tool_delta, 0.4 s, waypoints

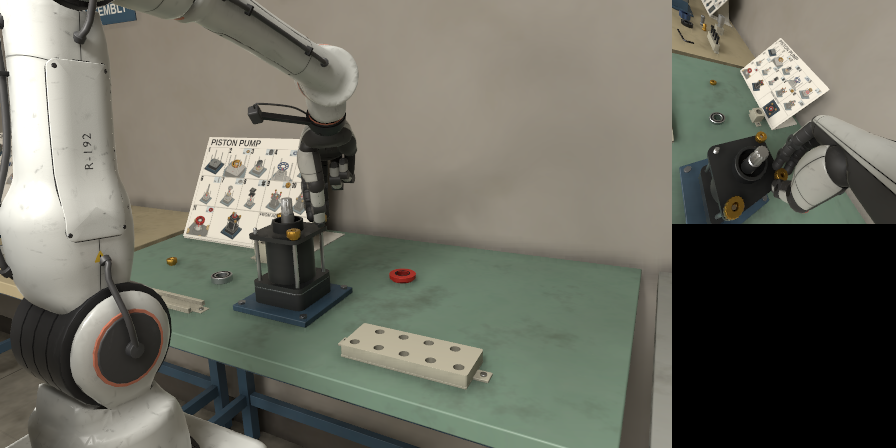R -48 259 968, 0 100 2, -7 -2 100, 14, tips 20 48 176, 34 81 178, 9 86 178, -14 61 79, -31 59 72. Base. Camera 432, -2 28 96, 100 5 0

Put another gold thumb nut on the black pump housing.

R500499502500499500505t500497500i500503500m500503500r500500500l501500500 B500500500
